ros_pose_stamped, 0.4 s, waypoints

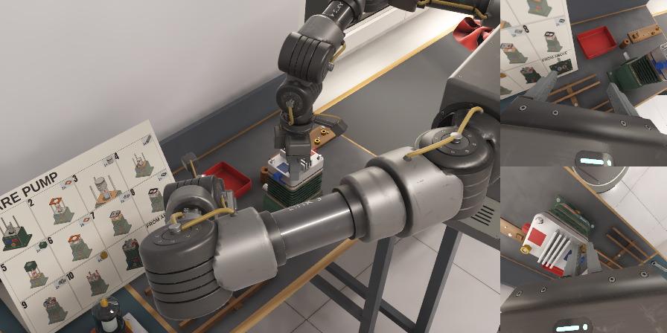R 427 91 211, 0 -1 -100, -65 76 0, 12. L 519 280 196, 48 -46 -75, -69 -72 0, 94. Camera -101 934 1128, 45 -59 -67, -79 -61 0
right_pose: {position: {x: 0.4270, y: 0.0915, z: 0.2115}, orientation: {x: 0.346, y: -0.938, z: 0.003, w: 0.000}}
right_gripper: {position: 0.0124}
left_pose: {position: {x: 0.5188, y: 0.2800, z: 0.1959}, orientation: {x: 0.867, y: -0.349, z: 0.329, w: 0.133}}
left_gripper: {position: 0.0942}

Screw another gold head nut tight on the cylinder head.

right_pose: {position: {x: 0.4266, y: 0.0925, z: 0.2113}, orientation: {x: 0.337, y: -0.942, z: 0.001, w: 0.001}}
right_gripper: {position: 0.0223}
left_pose: {position: {x: 0.5187, y: 0.2800, z: 0.1962}, orientation: {x: 0.867, y: -0.349, z: 0.329, w: 0.133}}
